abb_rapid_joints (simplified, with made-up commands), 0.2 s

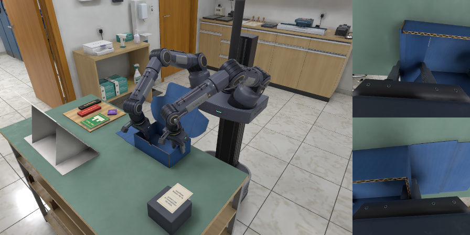R joints -6 72 -5 50 -13 79 13, 575 -136 19, -32 0 -95, -1 -100 0, 3. L joints -7 69 8 54 -23 78 23, 571 80 54, -26 -2 -97, 0 -100 2, 45. Torso joints 576. Base. Camera 1248 633 770, -65 -55 -53, -64 76 0
T_ROB_R: MoveAbsJ [-6.3,72.4,-4.7,49.9,-13.2,78.6,13.0], v10, fine, tool0;
T_ROB_R: g_MoveTo 2.5;
T_ROB_L: MoveAbsJ [-7.4,69.0,7.8,54.0,-22.9,77.7,22.8], v10, fine, tool0;
T_ROB_L: g_MoveTo 45.4;
Set_torso [575.9];
Set_base [0.0,0.0,0.0];

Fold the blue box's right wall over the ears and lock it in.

T_ROB_R: MoveAbsJ [-6.0,73.9,-4.7,49.0,-13.0,79.8,12.8], v30, fine, tool0;
T_ROB_R: g_MoveTo 1.4;
T_ROB_L: MoveAbsJ [-5.9,71.0,7.3,53.8,-24.2,76.8,21.8], v150, fine, tool0;
T_ROB_L: g_MoveTo 26.4;
Set_base [-0.1,0.0,0.0];
